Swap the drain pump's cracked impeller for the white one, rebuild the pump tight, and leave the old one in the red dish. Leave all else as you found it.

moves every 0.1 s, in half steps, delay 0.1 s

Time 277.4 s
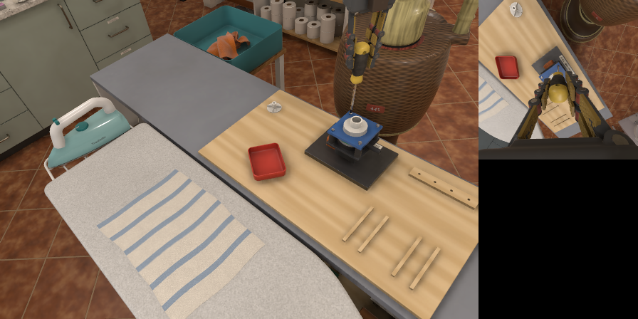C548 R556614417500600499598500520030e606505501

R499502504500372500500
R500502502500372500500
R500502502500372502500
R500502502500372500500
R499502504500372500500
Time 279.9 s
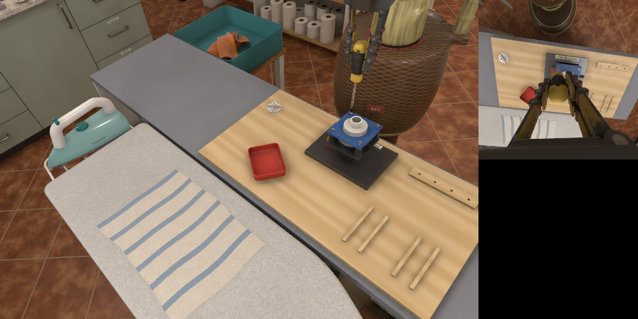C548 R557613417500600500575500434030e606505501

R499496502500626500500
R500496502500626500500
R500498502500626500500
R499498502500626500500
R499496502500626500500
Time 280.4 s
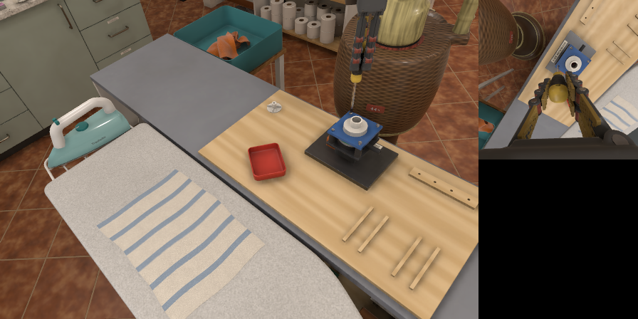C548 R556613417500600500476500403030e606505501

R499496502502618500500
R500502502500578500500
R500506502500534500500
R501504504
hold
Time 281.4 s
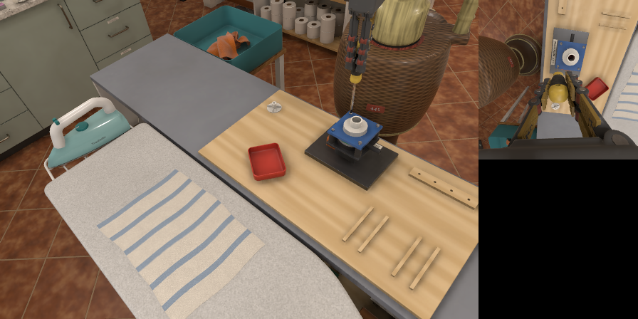C548 R556614417500600499442500418030e606505501

R499502504500372500500
R499502504500372500500
R499502504500372500500
R499502504500372500500
R499502504500372500500
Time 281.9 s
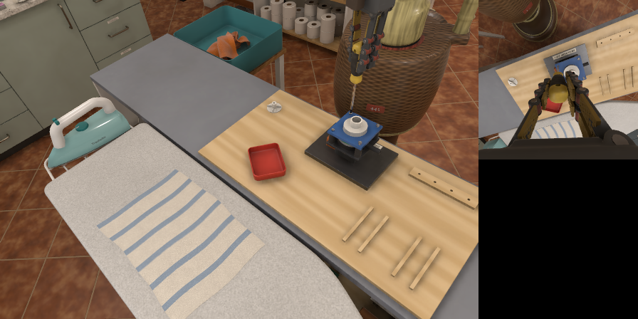C548 R557614417500600500555500416030e606505501

R499502504500372500500
R499502504500372500500
R499502504500372500500
R499502504500372500500
R499502504500370500500
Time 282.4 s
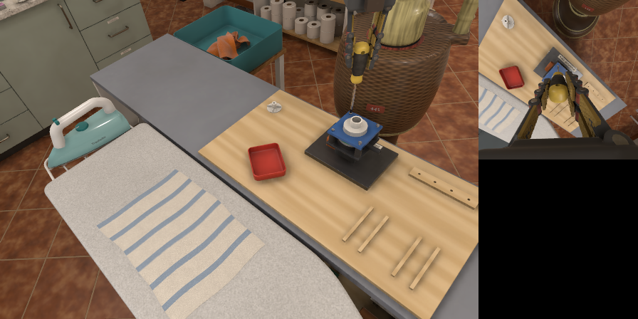C548 R556614417500600500600500510030e606505501

R499502504500370500500
R499502502500372500500
R499502502500372500500
R501502504498372500500
R501502504498372500500
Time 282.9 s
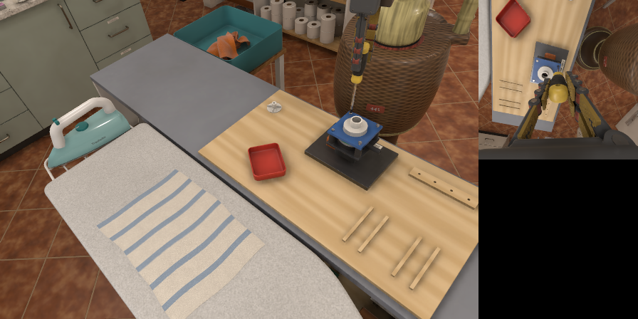C548 R556614417500600500537500593030e606505500

R501502504498372500500
R500502502500372500500
R500500502500380500500
R500496502500420500500
R499492504500472500500
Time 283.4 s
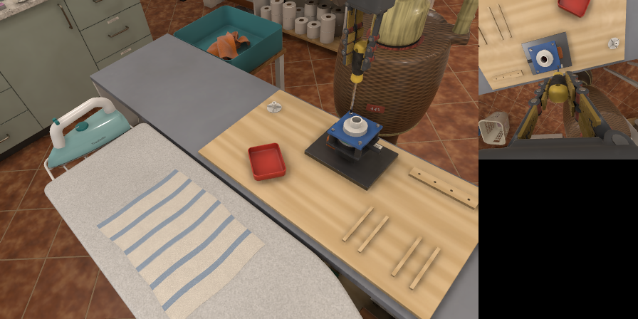C548 R556614417500600500438500579030e606505501

R499490504500540500500
R499492504500592500500
R501496504500620500500
R501498504500624500500
R501498504502626500500
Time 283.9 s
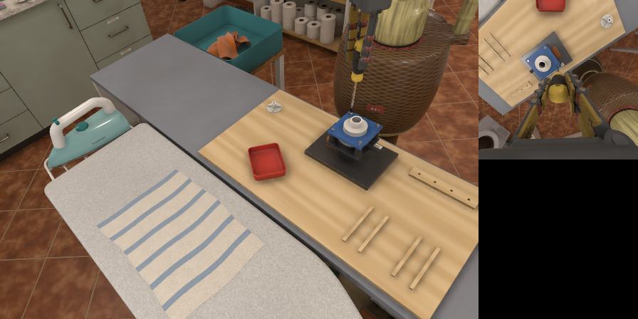C548 R556613417500600500490500599030e606505501

R501496504502626500500
R500496502502626500500
R499496502500626502500
R499498502500626500500
R501498504500626500500
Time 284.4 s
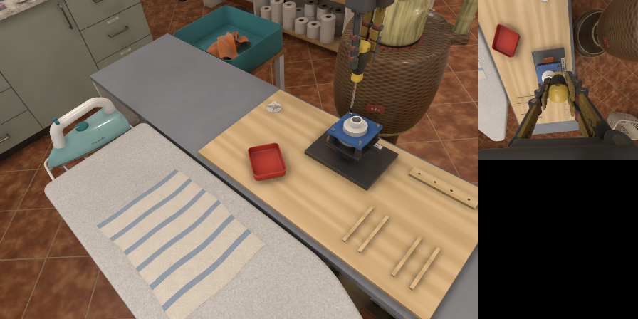C548 R556613417500600500583500555030e606505501

R501496504502626500500
R500496502502626500500
R500496502500626500500
R500498502500626500500
R500496502500626500500
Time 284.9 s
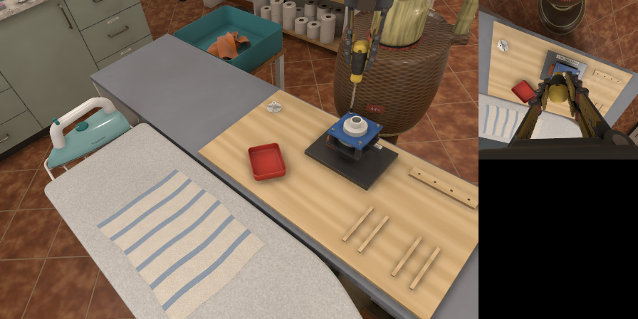C548 R556613417500600500587500451030e606505501

R500496502500626500500
R499496502500626500500
R499498502500626500500
R499498502500626500500
R500496502502626500500
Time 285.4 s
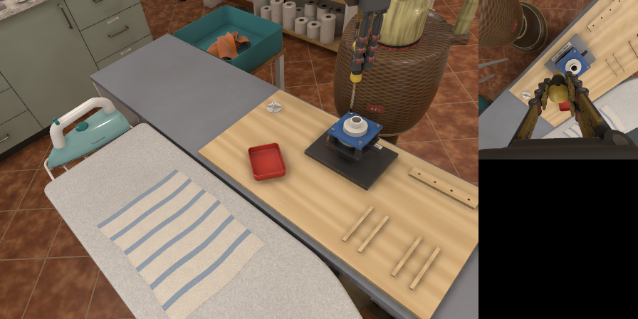C548 R556613417500600500497500400030e606505501

R500496502502626500500
R500498502500618500500
R499502502498576500500
R499504504500532500500
R499504504500506500500
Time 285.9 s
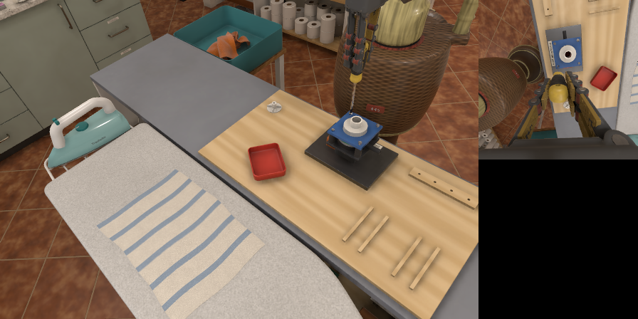C548 R556613417500600500421500438030e606505501

hold
hold
R501502504500452500500
R501502504500402500500
R501502504500374500500
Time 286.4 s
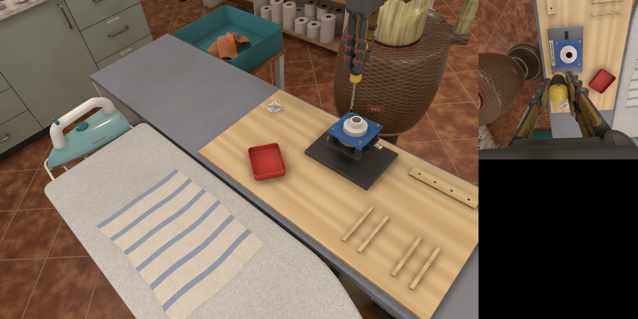C548 R556614417500600500434500425030e606505501

R501502504500372500500
R501502504500372500500
R499502504500372500500
R499502504500372500500
R499502504500372500500
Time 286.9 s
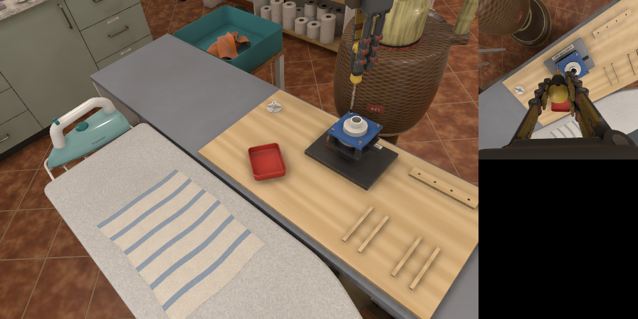C548 R556613417500600500536500407030e606505501

R499502504500372500500
R499502504500372500500
R499502504500372500500
R499502504500372500500
R499502504500372500500
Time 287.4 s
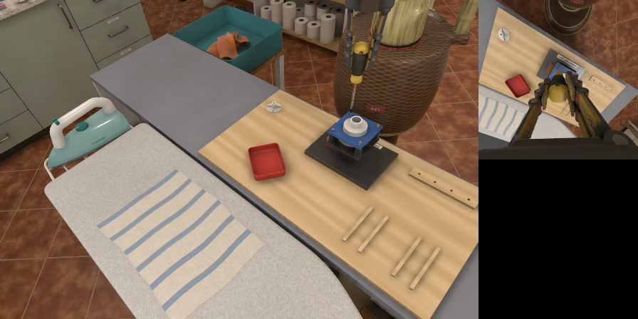C548 R556613417500600500599500488030e606505501

R499502504500372500500
R499502504500372500500
R499502504500372500500
R501502504500372500500
R501502504500372500500
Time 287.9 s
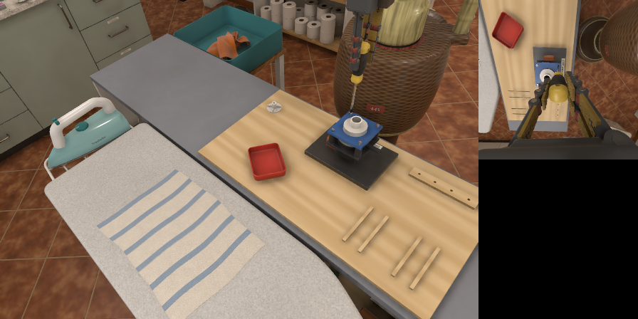C548 R556613417500600500565500576030e606505501

R501502504498372500500
R499502504498372500500
R499502502500372500500
R500500502500380500500
R500496502500420500500
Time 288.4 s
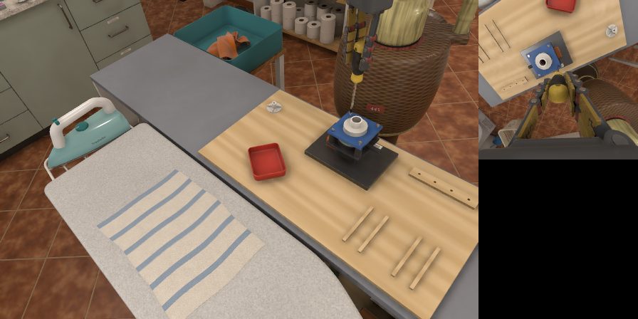C548 R556613417500600500453500588030e606505501

R501492504500474500500
R501490504500540500500
R501492504500592500500
R499496504500620500500
R499498504502626501500
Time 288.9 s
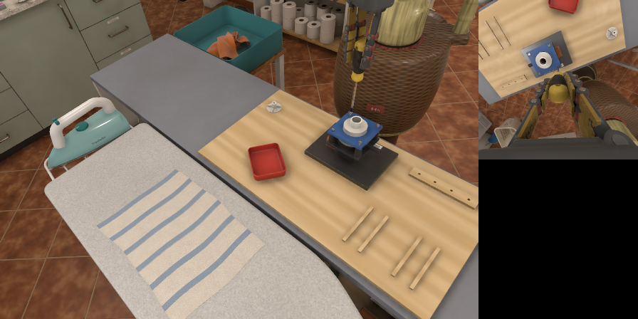C548 R556613417500600500459500591030e606505501

R499498504502626500500
R500496502500624500500
R500496502500626500500
R501496504502626501500
R501498504502626500500
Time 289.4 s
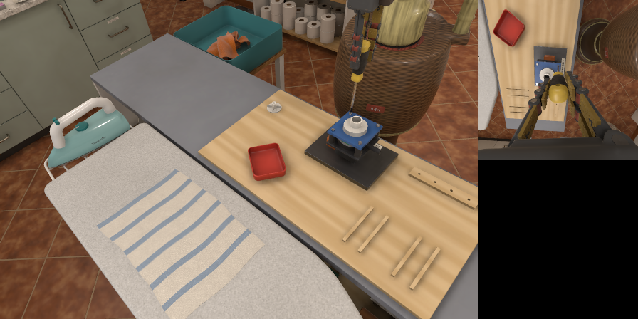C548 R556613417500600500562500579030e606505501

R500498502500626500500
R500496502500626500500
R500496502500626500500
R500496502500626500500
R500498502502626500500
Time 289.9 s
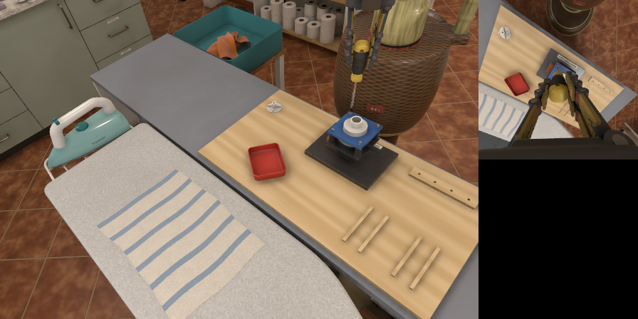C548 R556613417500600500598500481030e606505501

R499496502502626500500
R499496502500626500500
R499496502500626500500
R501496504500626500500
R500498502500626500500
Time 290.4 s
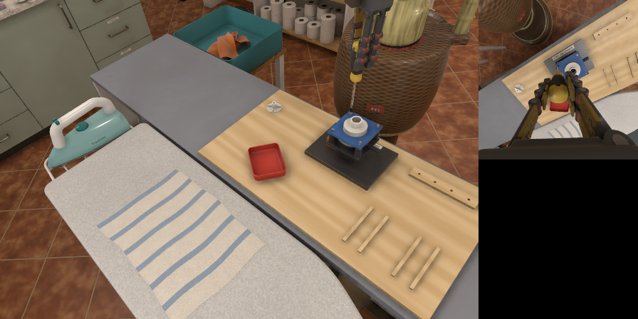C548 R556613417500600500529500404030e606505501

R500498502500626500500
R499498502500626500500
R499496502500618500500
R499500502500576500500
R501506504500532500500
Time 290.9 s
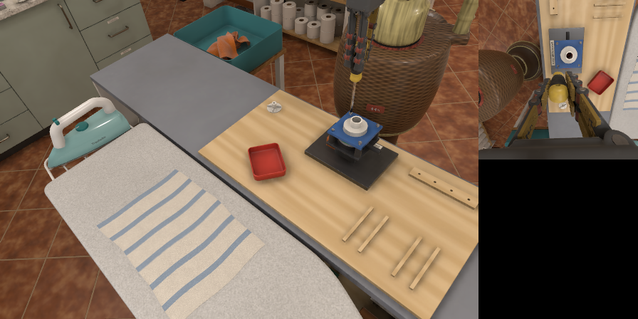C548 R556613417500600500424500435030e606505501

R501506504
hold
hold
R499502502500452500500
R499502502500402500500
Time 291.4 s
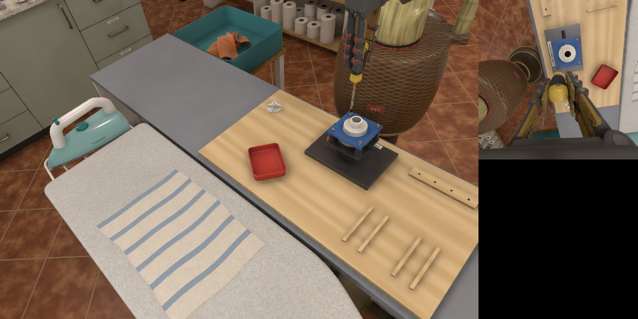C548 R556613417500600500420500440030e606505501

R501502504500374500500
R501502504500372500500
R501502504498372500500
R499502504500372500500
R499502504500372500500
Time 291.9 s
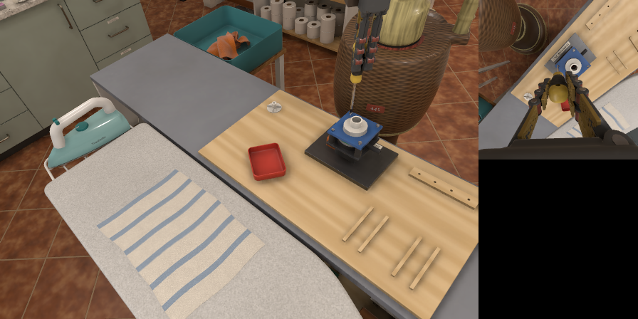C548 R556613417500600500514500401030e606505501

R499502504500372500500
R499502504500372500500
R499502504500372500500
R499502504500372500500
R499502504500372500500
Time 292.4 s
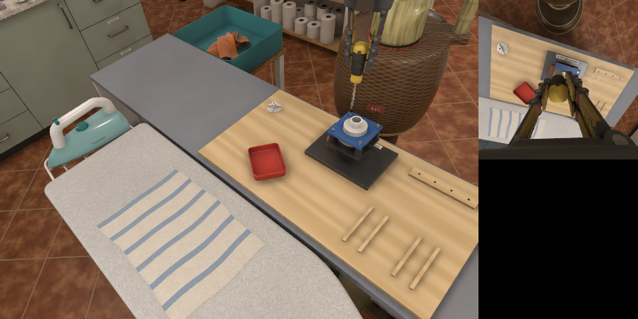C548 R556613417500600500594500466030e606505501

R499502504498372500500
R499502504498372500500
R499502504500372500500
R499502502500370500500
R499502502500370500500
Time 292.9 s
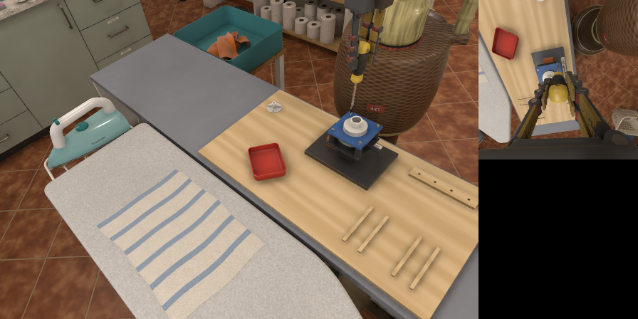C548 R556613417500600500573500568030e606505501

R501502504498372500500
R501502504498372500500
R501502504498372500500
R500502502500372500500
R500500502500380500500
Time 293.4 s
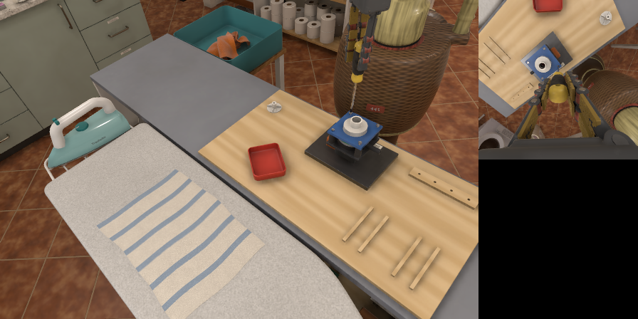C548 R556613417500600500474500596030e606505501

R501496504500420500500
R499492504498472500500
R499492504500540500500
R499492504500592500500
R501496504502620500500
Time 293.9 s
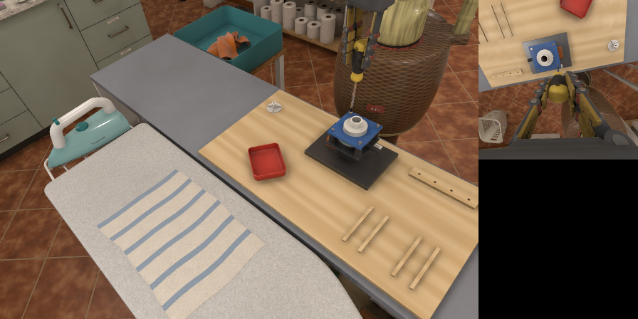C548 R556613417500600500442500582030e606505501

R501496504500624500500
R501498504502626500500
R500496502500626502500
R500496502502626500500
R500496502502626500500
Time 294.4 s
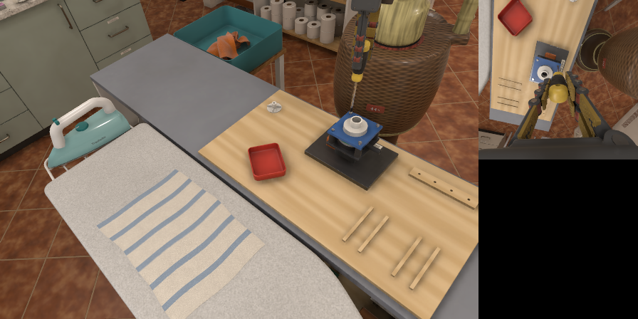C548 R556613417500600500543500590030e606505501

R499498504502626500500
R499498502500626502500
R500496502500626500500
R501496504500626500500
R501496504500626500500
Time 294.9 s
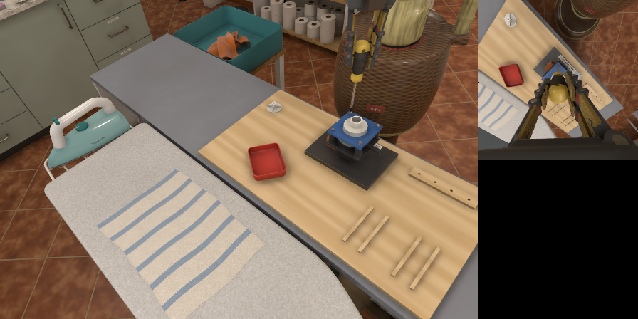C548 R556613417500600500600500503030e606505501

R500498502500626500500
R500498502500626500500
R499498502502626500500
R499496502502626500500
R500496502500626500500
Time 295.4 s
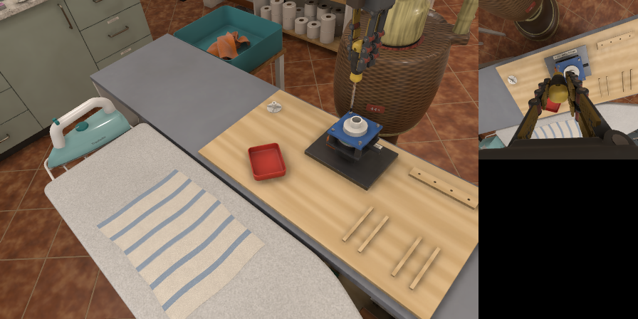C548 R556613417500600500549500413030e606505501

R500496502500626500500
R500496502500626500500
R499496502500626500500
R499498502500618500500
R499502502500578500500
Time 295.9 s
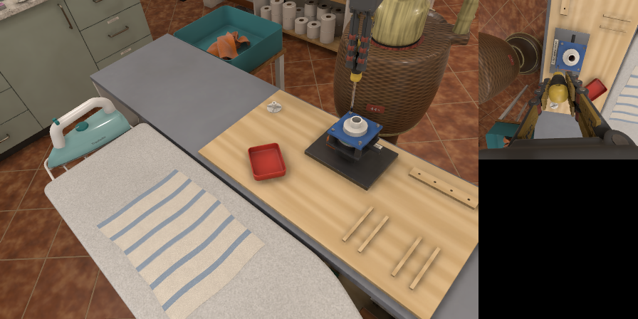C548 R556613417500600500437500423030e606505501

R501506504
hold
R501502504
hold
hold
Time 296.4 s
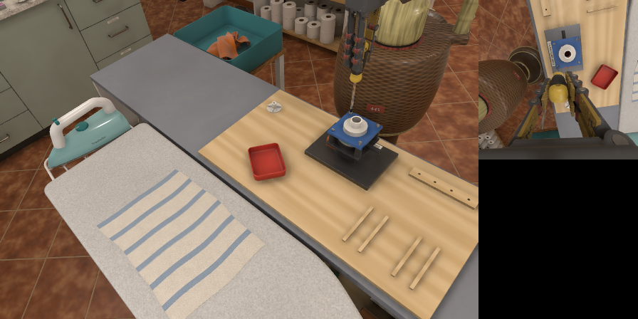C548 R556613417500600499420500440030e606505501

R499502502500454500500
R501502504500408500500
R501502504500382500500
R501502504500380500500
R499502504500378500500
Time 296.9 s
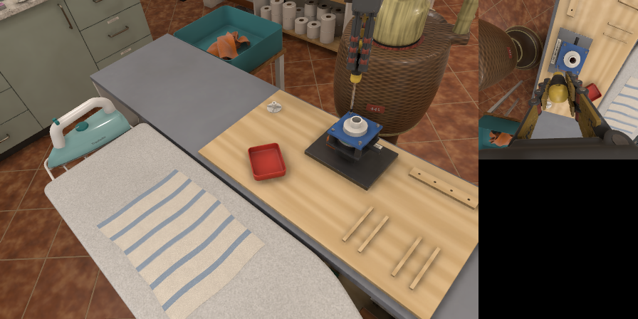C548 R556613417500600500458500409030e606505501

R499502504500378500500
R499502504500378500500
R499502504500378500500
R499502504500378500500
R499502504500380500500
